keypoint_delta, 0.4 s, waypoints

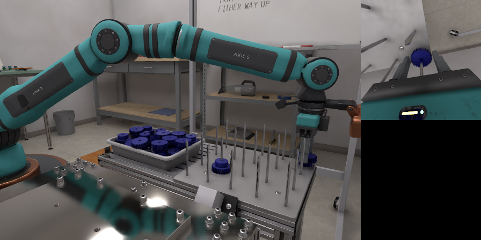R 349 268 638, 0 100 0, 58 0 81, 58. Camera 300, 0 25 97, 100 1 0

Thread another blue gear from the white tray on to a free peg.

R497424501508500512492500489
